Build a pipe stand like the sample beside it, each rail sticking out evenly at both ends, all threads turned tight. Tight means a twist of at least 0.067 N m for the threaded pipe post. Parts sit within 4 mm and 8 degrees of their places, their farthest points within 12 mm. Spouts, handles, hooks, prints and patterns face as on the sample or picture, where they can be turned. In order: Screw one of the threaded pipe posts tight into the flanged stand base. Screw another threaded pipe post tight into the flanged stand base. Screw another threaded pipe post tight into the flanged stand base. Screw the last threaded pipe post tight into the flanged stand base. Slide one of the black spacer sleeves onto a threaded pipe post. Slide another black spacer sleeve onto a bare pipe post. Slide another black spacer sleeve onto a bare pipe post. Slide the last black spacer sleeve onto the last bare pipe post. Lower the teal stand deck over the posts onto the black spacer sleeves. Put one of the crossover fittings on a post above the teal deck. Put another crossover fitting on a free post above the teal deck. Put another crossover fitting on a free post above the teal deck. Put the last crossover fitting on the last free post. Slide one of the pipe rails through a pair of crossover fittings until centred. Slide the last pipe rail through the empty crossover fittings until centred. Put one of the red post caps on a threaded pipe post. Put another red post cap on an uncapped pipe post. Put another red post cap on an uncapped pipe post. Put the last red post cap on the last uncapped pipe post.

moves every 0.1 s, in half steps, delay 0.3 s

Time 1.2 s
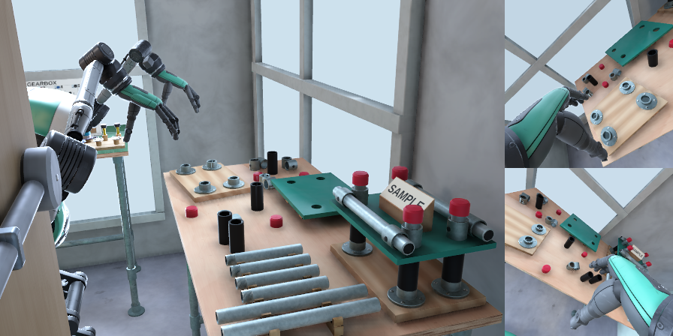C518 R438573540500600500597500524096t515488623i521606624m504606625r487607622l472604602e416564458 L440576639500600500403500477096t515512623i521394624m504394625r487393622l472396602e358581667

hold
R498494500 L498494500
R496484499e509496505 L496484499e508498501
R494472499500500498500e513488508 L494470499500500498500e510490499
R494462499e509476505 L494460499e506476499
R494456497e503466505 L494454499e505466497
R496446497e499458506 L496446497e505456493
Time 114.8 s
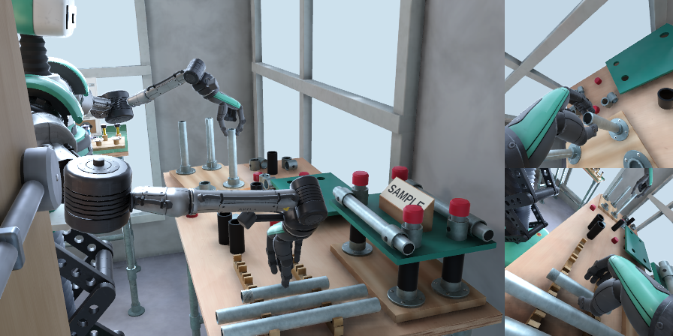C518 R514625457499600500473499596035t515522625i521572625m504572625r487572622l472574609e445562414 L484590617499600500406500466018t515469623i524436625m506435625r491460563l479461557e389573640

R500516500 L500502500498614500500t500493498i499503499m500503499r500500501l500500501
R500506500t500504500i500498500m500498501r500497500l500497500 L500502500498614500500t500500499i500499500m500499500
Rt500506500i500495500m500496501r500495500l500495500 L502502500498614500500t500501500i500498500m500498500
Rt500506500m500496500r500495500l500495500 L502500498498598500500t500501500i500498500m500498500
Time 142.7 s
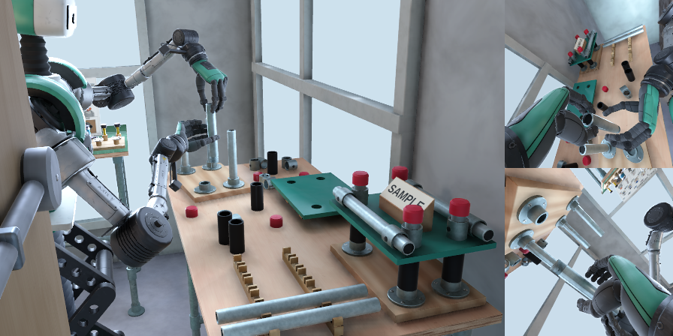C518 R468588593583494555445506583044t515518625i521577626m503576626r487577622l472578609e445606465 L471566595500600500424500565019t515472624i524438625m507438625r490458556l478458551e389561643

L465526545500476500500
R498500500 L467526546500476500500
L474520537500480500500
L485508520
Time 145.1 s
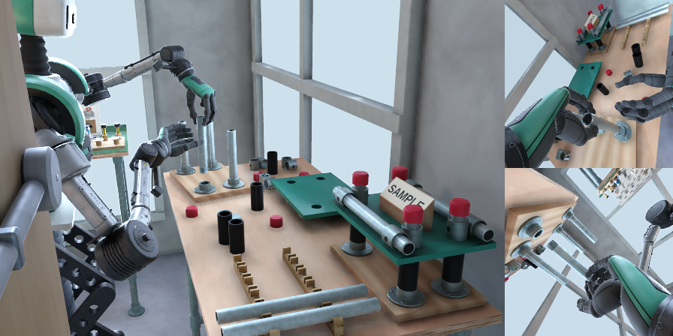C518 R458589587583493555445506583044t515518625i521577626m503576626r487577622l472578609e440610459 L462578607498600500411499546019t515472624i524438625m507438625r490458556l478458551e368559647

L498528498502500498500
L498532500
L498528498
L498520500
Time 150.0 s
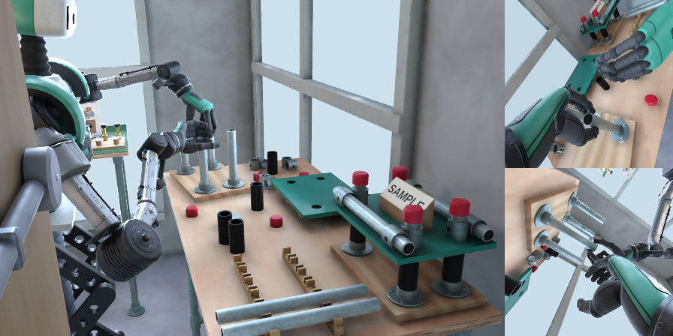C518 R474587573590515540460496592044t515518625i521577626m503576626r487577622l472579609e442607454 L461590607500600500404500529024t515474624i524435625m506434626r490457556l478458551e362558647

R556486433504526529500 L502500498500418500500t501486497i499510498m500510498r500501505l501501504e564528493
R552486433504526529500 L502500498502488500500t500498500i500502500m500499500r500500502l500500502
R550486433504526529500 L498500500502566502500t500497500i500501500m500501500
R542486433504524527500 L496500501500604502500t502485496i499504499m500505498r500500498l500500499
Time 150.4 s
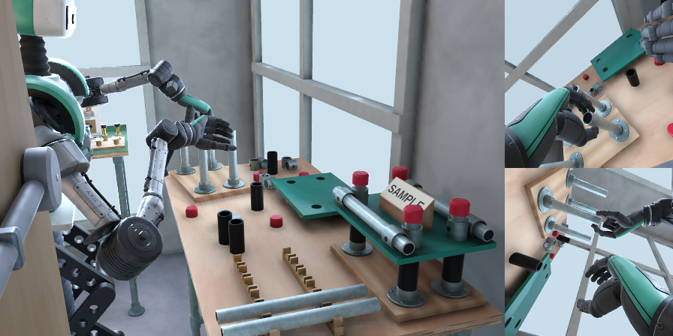C518 R488585558590537522481488597044t515518625i521577626m503576626r487577622l472579609e445603447 L461590607501600500409501458021t515471624i523435625m506435625r490460565l479461559e371563646

R540486433504524527500 L498498502498608500500t503476491i498511496m499512495l501500497
R540486431504526525500 L500500502498608500500t503475490i498514495m499513494r500500497
R540486431504526525500 L502500502498608500500t502480493i499512496m499511495r500500498
R536486431506526525500 L502498500498610500500t500492498i499504499m500504499r500499500l500500501
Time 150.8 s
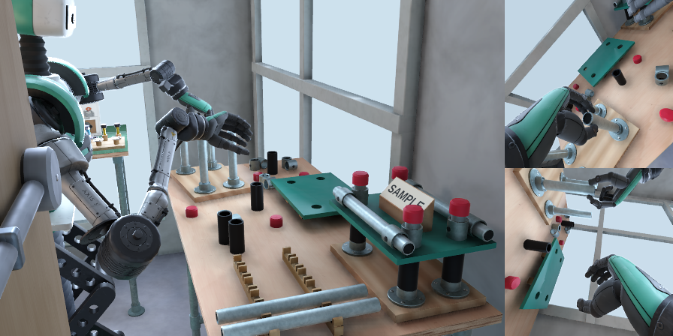C518 R496583544584553510499483599044t515518625i521577626m503576626r487577622l472579609e445600444 L461590607499600501400499506020t515469624i524435625m506434625r490460565l479461559e364559647

R533486428508526527500 L502498500498614500500t499501500i500499500m501499501r500500501
R531486428508526527500 L502498500498616500500t499501500i500498501m501498501r500500502
R531486428508526525500 L502498498498608500500t499502500i500498500m501497500l500500501
R527486427508526525500 L503500496498540500500t500502500i500497500m500497500e538506491
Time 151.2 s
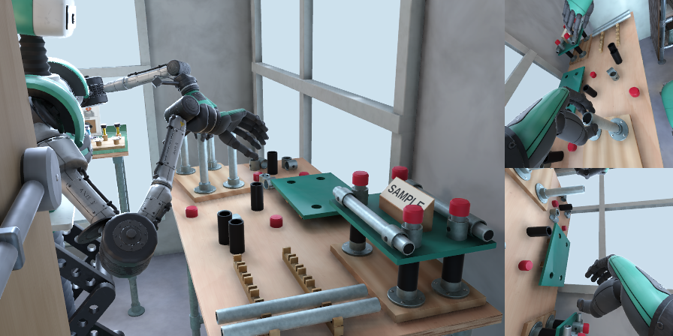C518 R504581529574568498521481596044t515518625i521577626m503576626r487577622l472579609e446597439 L461590607500600501434499575019t516469624i524435625m505435625r490460563l479461557e367561647

R523486427508526525500 L500500498500454500500t500503500i500497500m500497500
R517484428510528526500 L496498499500402500500
R512484429511528524500 L494498499500390500500
R514486431511526524500 L496498497498390498500t500502500
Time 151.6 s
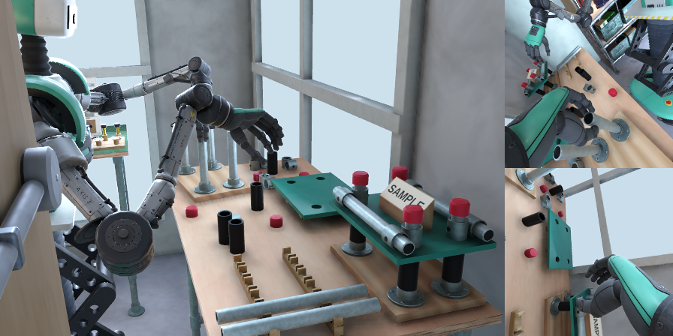C518 R510579511555583489545481587044t515518625i521577626m503576626r487577622l472579609e446593434 L462590607501600501466499594027t515473624i524431625m506431625r490460565l479461558e378566645

R514488433511526524500 L501498496498390498500i500499500r500500501l500500501
R511488435511526524500 L501500496498392500500t500502501
R507488436511524524500 L500498498500392500500i500501500m500501500r500500501
R503488436513524524500 L500498500500390498500t500496501i500506500m500505500
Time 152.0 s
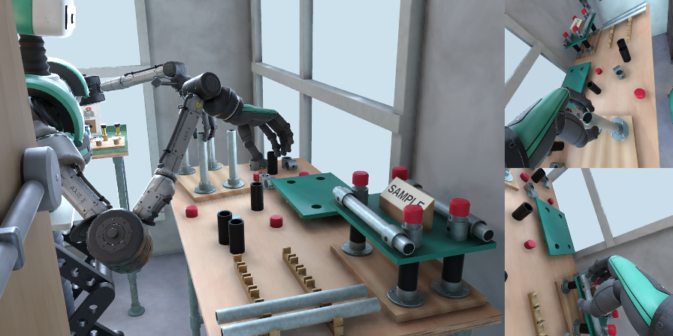C518 R512576497537592488564484575044t515518625i521577626m503576626r487577622l472579609e446591432 L461590607500600501409500541030t515475624i524430626m506430625r490460565l479461558e362558647

R499486435513526524500 L502498498500390498500t500494500
R497486435513526524500e497482477 L502498498500444500500t500494500i500506500m500505500
R495486437513526524500e492468460 L502500500502532500500t500496499i499502499m500501499e479482503
R492488444513522522500e485460453 L498502502502590502500t501488496i499505498m500505497r500500498l501500499
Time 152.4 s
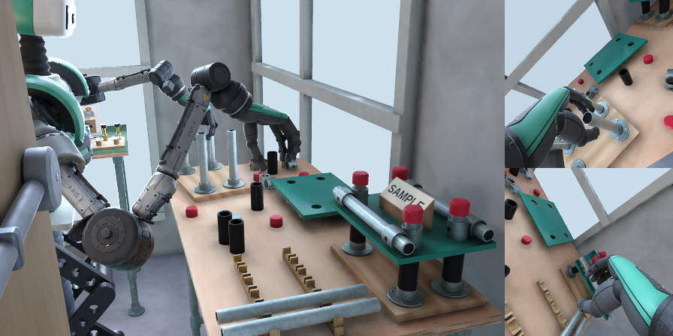C518 R512574485521597491577490563044t515518625i521577626m503576626r487577622l472579609e446589430 L461590607501600500404501474027t515474625i524433626m506432625r490460566l478461559e365560647

R490488456510518518500e484462457 L495498503500606500500t502478492i498509497m500508496r500500497l501500497
R494492471506512511500e488474470 L499498504498608500500t501476491i498511496m499511496
Re494488487 L502498502498610500500t501477491i498513496m499513495r500500497
L504498503498610500500t500487496i499507498m500507498r500500499
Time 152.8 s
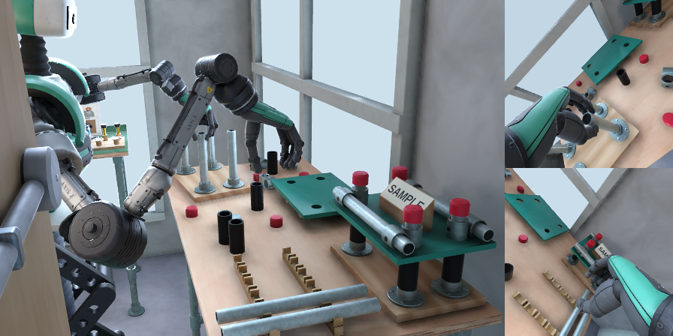C518 R510572472503600498588498548044t515518625i521577626m503576626r487577622l472579609e444584423 L461590607500600501400500498020t516470624i524436625m506434625r490460565l479461559e365559647

L504498503498612500500t500499500i501500500m501500500r500500501l500500501
L504498503498614500500t500501500i500498500m501498500
R500500500 L504498501498616500500t500502500i500498500m500498500
L504498499498574500500t499502500i499498500m500497500l500500501
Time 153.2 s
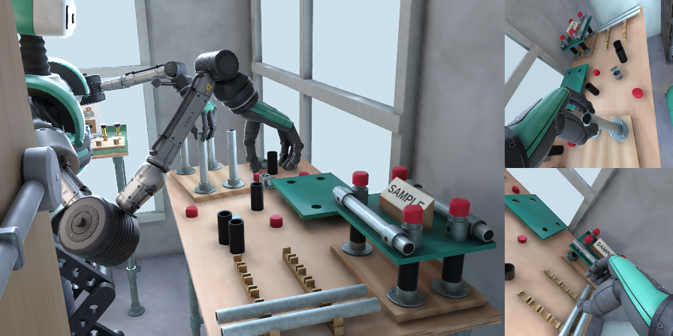C518 R510571470499600500589500545044t515518625i521577626m503576626r487577622l472579609e443580419 L461590607500600501428499569019t517469624i523436625m506434625r490460562l479461556e365559647

L502498498500488502500t499502500i500498500m500497500
L496498497500418502500t499502500i500497500m500498500
L494498499500392500500i500498500
L494498499498388498500m500501500
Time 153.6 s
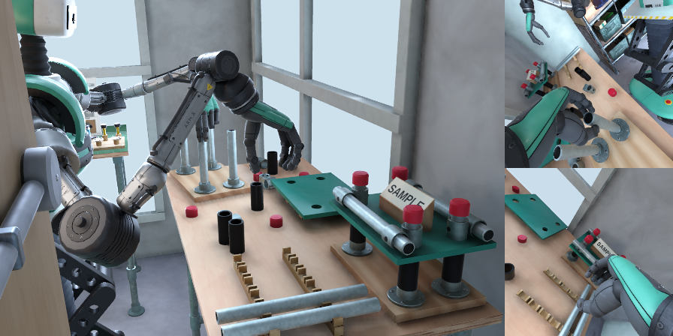C518 R510571470499600500589501545044t515518625i521577626m503576626r487577622l472579609e443580419 L462590607501600501473499596026t517473624i523433625m506431625r490460564l479461558e380566644

L498498498498390498500t500502500i500499500m500501500r500500501l500500501
L501500496500392498500t499502500m500500501r500500502
L503500496500394500500t499503500m500499500l500500501
L502498498500392498500t499496500i500503500m500503500l500500501
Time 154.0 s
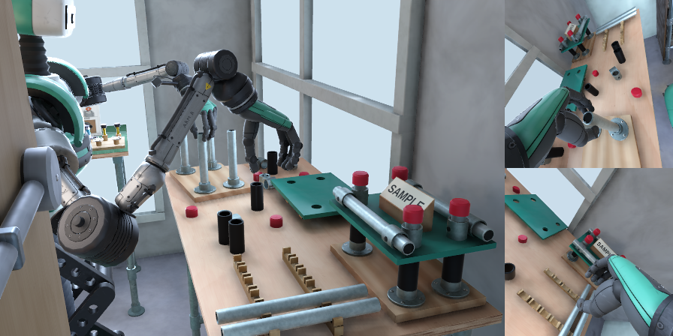C518 R509571470500600500589500545044t515518625i521577626m503576626r487577622l472579609e443580419 L461590607500600501412500548028t516474624i524431625m506430625r490460564l479461558e363559647

L500498498500388498500i500504500m500506500r500500501e563528495
L500498498500414498500i500504500m500505500
L502498500500496500500t500497500i500504500m500501500
L500500500500572502500t500497499i500501500m500502499
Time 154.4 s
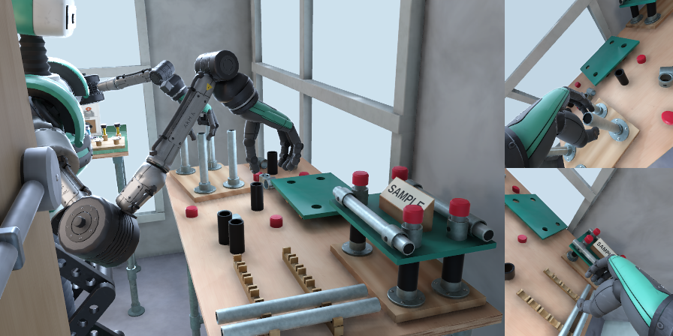C518 R510571470500600500589500545044t515518625i521577626m503576626r487577622l472579609e443580419 L461590607500600500402500482028t515474624i524431625m506431625r490460565l478461559e364559647

L497500504500604502500t502485496i499505498m500507497r500500498l501500498
L497500504500608500500t502476491i499510496m499512495r500500497
L502500502498608500500t502475491i498512496m499514494l501499497
L504498503498610500500t501482494i499509498m499510496l500500499
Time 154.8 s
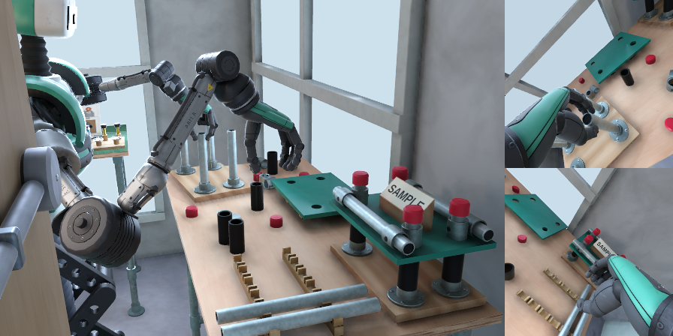C518 R510571470499600500589500545044t515518625i521577626m503576626r487577622l472579609e443580419 L461590607500600501400500490022t515471624i524435625m506434625r490460566l478461559e366560647

L504498503498612500500t500495498i499502499m500503499r500500501l500500501
L504498501498614500500t500501500i500499500m501499500r500500502
L504498501498614500500t499502500i500498500m501498500e596536482
L502498498498600500500t499502500i500497500m501497500
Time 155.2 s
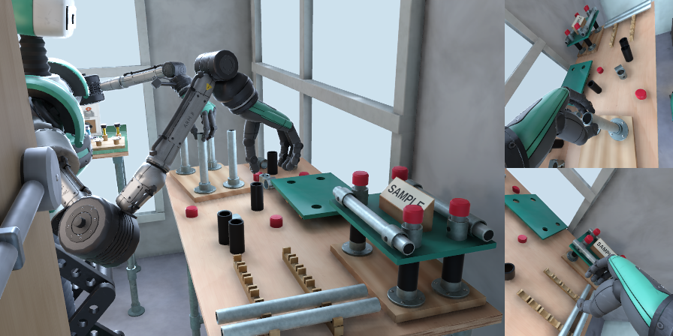C518 R510571470500600500589500545044t515518625i521577626m503576626r487577622l472579609e443580419 L461590607500600501430499571019t517469624i524436625m506435625r490460563l479461557e368562647

L502498498498524500500t499502500i500497500m500497500
L500500498498442500500t499502500i500497500m500497500
L496498499500398500500i500499500
L494498499500390500500
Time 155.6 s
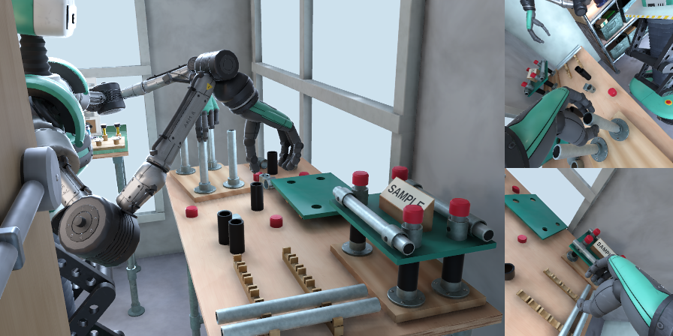C518 R510571470500600500589500545044t515518625i521577626m503576626r487577622l472579609e443580419 L462590607501600500483500598025t516472624i524433625m507432625r490460565l479461558e381567644

L496498497500390498500t500502500
L501498496498392498500i500499500l500500501
L503498496498392498500t499503500r500500501
L500500498498392500500t499500501i500499501m500501501
